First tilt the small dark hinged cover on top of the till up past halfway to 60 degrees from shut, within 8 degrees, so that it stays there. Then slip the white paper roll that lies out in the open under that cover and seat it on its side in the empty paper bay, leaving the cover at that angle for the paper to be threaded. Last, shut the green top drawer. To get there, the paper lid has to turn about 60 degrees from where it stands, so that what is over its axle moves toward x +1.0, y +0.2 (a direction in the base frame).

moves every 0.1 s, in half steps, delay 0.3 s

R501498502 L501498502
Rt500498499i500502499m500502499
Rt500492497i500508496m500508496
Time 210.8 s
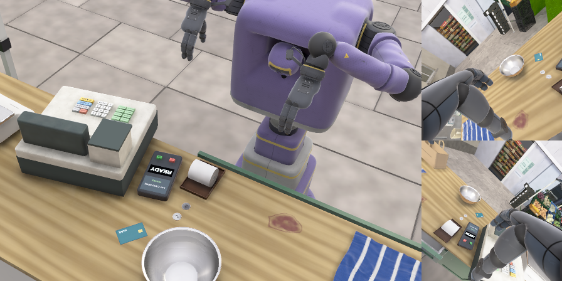C545 R500709561500600499454499411083t517489604i526592607m507592607e464695634 L566714491500600500545500589083t517511604i526408607m507408607e647702513

R504496502t498486492i500515491m500512493
Rt500483489i500518488m500518488 L504496502
Rt499486489i500514489m500513490
Rm500509492
Rt499497496i500504496
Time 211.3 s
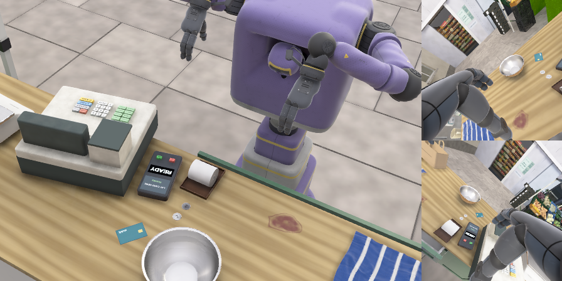C545 R500709561500600499454499411083t516480600i526601602m507601602e464695634 L565715491500600500545500589083t517511604i526408607m507408607e647702513

hold
hold
Rt502499499
R501500502500498500500
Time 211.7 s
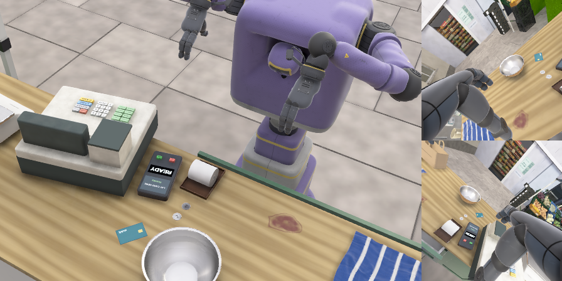C545 R500709561500600499454499411083t515469591i526613592m507613592e464695634 L566714491500600500545500589083t517511604i526408607m507408607e647702513

R503500501501494502500
R502502499503490501500
R501504497504486500500
R501506497505484501500e498514492
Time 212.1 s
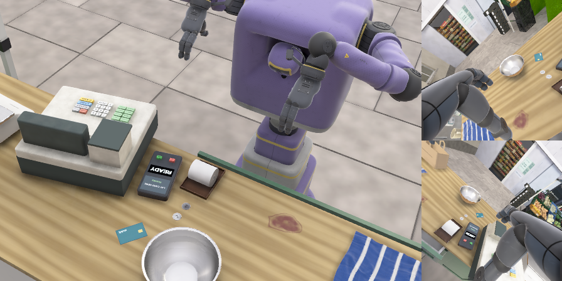C545 R500710561500600499455499411083t517469590i526613592m507613592e464695634 L566714491500600500545500589083t517511604i526408607m507408607e647702513

R501506497504480502500
R501508495504476502500
R499510494505472501500e497524490
R499510494505470501500e496530489
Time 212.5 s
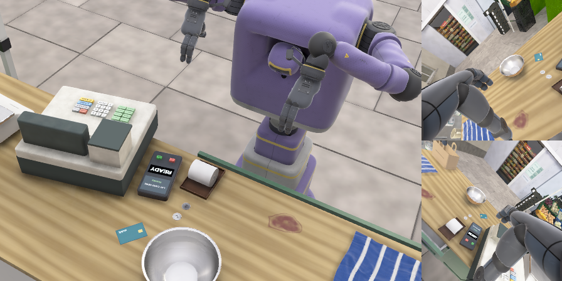C545 R500711560499600503465502406083t517469590i526613592m507613592e463697634 L566714491500600500545500589083t517511604i526408607m507408607e647702513

R498512492504466502500e498524489
R497514490502464503500e497524495
R494516490502462503500e498526492
R491516489499460503500e497530495
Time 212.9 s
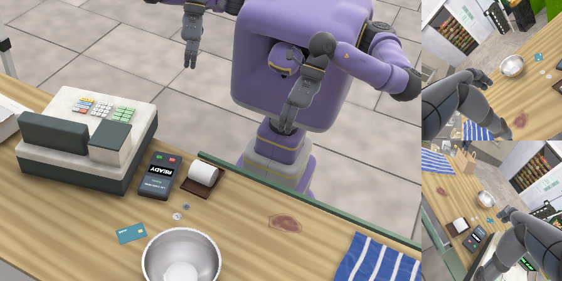C545 R499714558496600506486505401083t517469590i526613592m507613592e463701632 L566714491500600500545500589083t517511604i526408607m507408607e647702513

R489516488498458504500e499532494
R486518487496458505500e499534494
R486518485493458504500e498536497
R485524486490458506500e499538498
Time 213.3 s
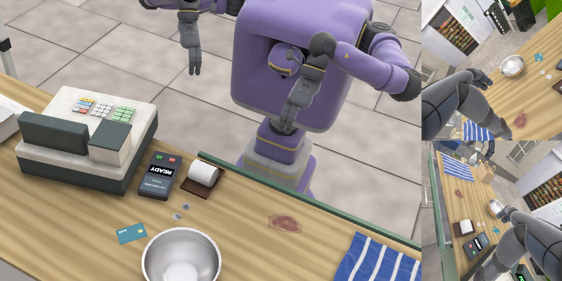C545 R497718555492600505515506401083t517469590i526613592m507613592e462707632 L566714491500600500545500589083t517511604i526408607m507408607e647702513

R479524484487458505500e500538500
R477522484485458506500e500536500
R475526485483460507500e501540502
R474526483482462508500e502540503
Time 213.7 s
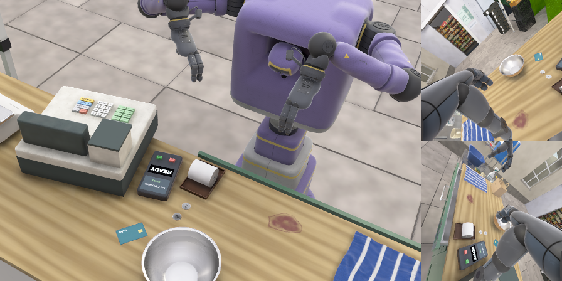C545 R493722551488599496545502411083t517469590i526613592m507613592e461714631 L566714490500600500545500589083t517511604i526408607m507408607e647702513

R472526484479464508500e503538505
R470528485477466509500e503536505
R469528486477470511500e503532505
R469528486475472512500e504534507
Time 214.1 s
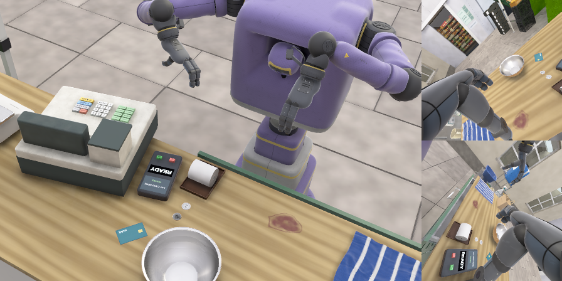C545 R487728547486597480569495428083t517469590i526613592m507613592e462722632 L566714491500600500545500589083t517511604i526408607m507408607e647701513

R467530487475474512500e505534509
R466530490475478512500e505532509
R464528491476480514500e505530509
R465528492476482514500e505528509
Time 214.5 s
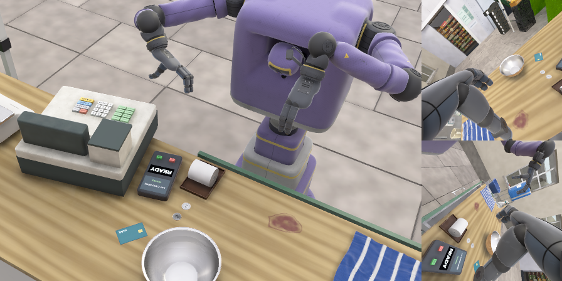C545 R479736542486589457586489449083t517469590i526613592m507613592e462732635 L566714491500600500545500589083t517511604i526408607m507408607e647702513

R466526494478486513500e506526510
R468526497480488514500e506524510
R471524498480490514500e507522508
R471522498482492513500
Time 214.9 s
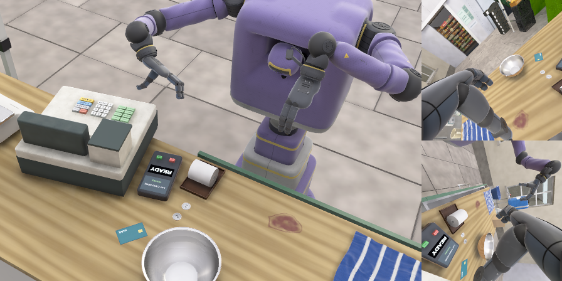C545 R472741540485580442592490462083t517469590i526613592m507613592e463736637 L566714491500600500545500589083t517511604i526408607m507408607e647702513

R475520501485492514500
R478516501486494513500
R480514502487496510500
R485512502491496508500
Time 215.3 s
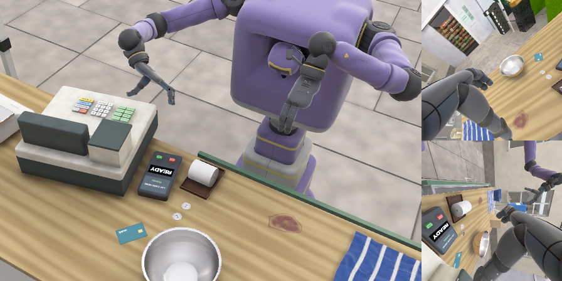C545 R465747539482570430595494470083t517469590i526613592m507613592e464741640 L566714491500600500545500589083t517511604i526408607m507408607e647702513

R488510503492498507500
R492506502494498506500
R495502503
hold
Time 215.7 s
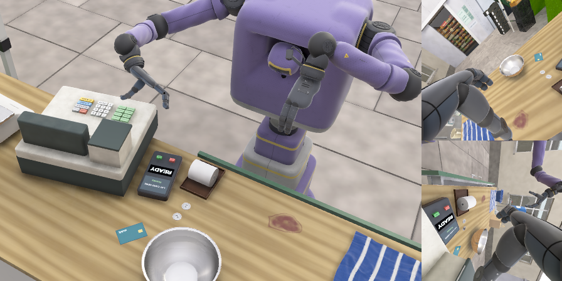C545 R460750539480562424596498474083t517469590i526613592m507613592e465744642 L566714491500600500545500589083t517511604i526408607m507408607e647702513

hold
hold
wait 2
R506494503
hold
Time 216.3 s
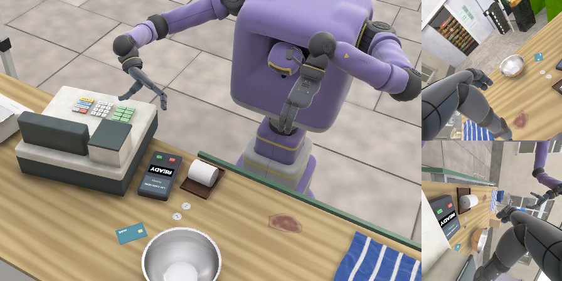C545 R459751539480561423597500474083t517469590i526613592m507613592e465744643 L566714491500600500545500589083t517511604i526408607m507408607e647702513

hold
hold
R502508499497500502500t500505505i500490508m500490508
R501520495493500504500t500511509i500488510m500488510
R499542487489500504500i500488509m500488509
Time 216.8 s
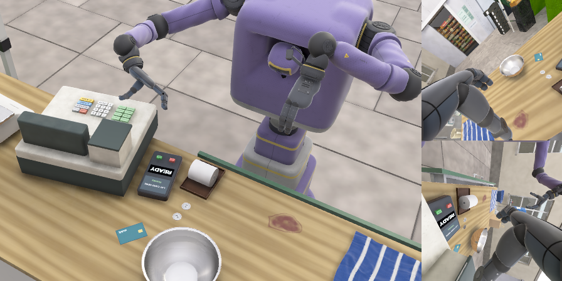C545 R459751539480561423597500474083t517469590i526613592m507613592e465744643 L566714491500600500545500589083t517511604i526408607m507408607e647702513

R498560480484502505500t500508506i500495504m500495504
R497564471481502504500t500501501i500498500m500499500
R493552465481500504500t500504501i500491502m500496501
R493530460488500503500t500498499i500499501m500499501
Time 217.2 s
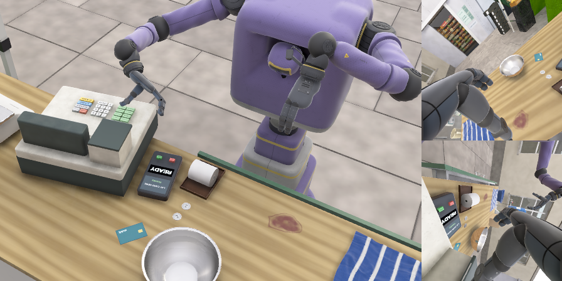C545 R459756537478556420597500474083t517477597i526603600m507603600e466747643 L566714491500600500545500589083t517511604i526408607m507408607e647702513

R493506465492500502500t500502501i500501500m500501500
R497480474t500508503i500493502m500498501
R498460485503500501500t499500500i500501500m500501500
R498448489511500498500t500499499
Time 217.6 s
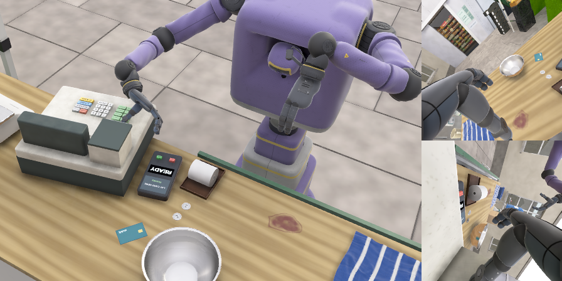C545 R457767529477546414597499474083t517481600i526598602m507598602e471756638 L566714491500600500545500589083t517511604i526408607m507408607e647702513

R497442488517500497500t497496498i500503499m500503499
R497432483517500497500t492496498 L504498502
R499446482519500496500t494497499
R495450480519500496500t496498499
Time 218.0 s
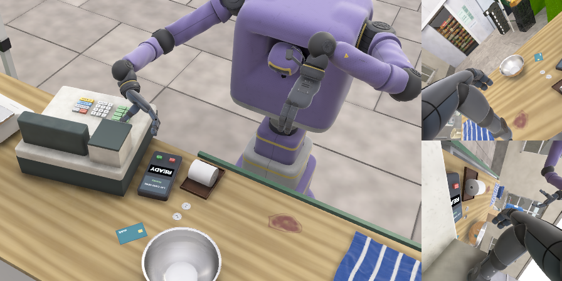C545 R456762525478548415597499474083t525484601i526598603m507598603e471753633 L565714491500600500545500589083t517511604i526408607m507408607e647702513

R495452475516500495500t496499499
R495456475512500497500
R496462477508500498500
R497468479506500499500t500501500
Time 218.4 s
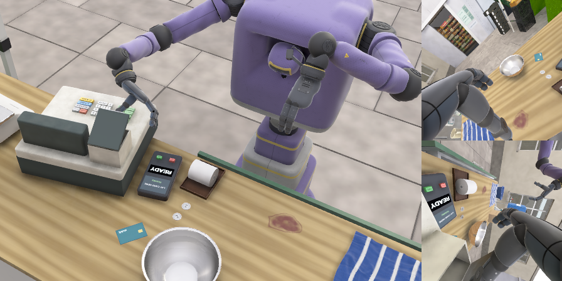C545 R455750521479559422597500474083t516480600i526600602m507600602e469743623 L566714491500600500545500589083t517511604i526408607m507408607e647702513

R497472479504500500500
R498478480503500501500t501500500
R499482487503500501500t501500500
R501488495t501500500
